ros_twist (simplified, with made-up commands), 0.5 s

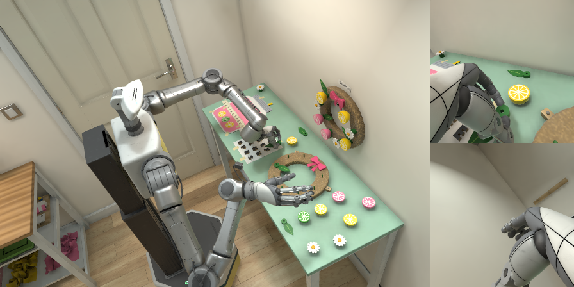R 480 -542 425, 99 -10 -8, -7 -93 37, 104, tips 9 -10 133, 25 112 135, 7 113 135, -11 113 131. L 663 -42 60, 33 -24 -91, -66 -75 -4, 9, tips 17 -33 122, 18 -67 123, 7 -48 68, -11 -46 60. Base. Camera 155 -1113 1301, 13 71 -70, 90 -37 -21

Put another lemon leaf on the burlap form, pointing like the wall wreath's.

right_twist: {linear: {x: 0.000, y: 0.000, z: 0.000}, angular: {x: 0.00, y: 0.00, z: 0.00}}
right_gripper: {position: 0.104}
right_thumb: {thumb_x: 0.000, thumb_y: 0.000, thumb_z: 0.000}
right_index: {index_x: 0.000, index_y: 0.000, index_z: 0.000}
right_middle: {middle_x: 0.000, middle_y: 0.000, middle_z: 0.000}
right_ring: {ring_x: 0.000, ring_y: 0.000, ring_z: 0.000}
left_twist: {linear: {x: -0.146, y: -0.192, z: 0.016}, angular: {x: -0.01, y: 0.01, z: -0.11}}
left_gripper: {position: 0.000}
left_thumb: {thumb_x: 0.000, thumb_y: 0.004, thumb_z: 0.001}
left_index: {index_x: -0.002, index_y: -0.004, index_z: 0.002}
left_middle: {middle_x: 0.000, middle_y: 0.001, middle_z: 0.009}
left_ring: {ring_x: 0.000, ring_y: 0.002, ring_z: 0.007}
cmd_vel: {linear: {x: 0.000, y: 0.000}, angular: {z: 0.000}}
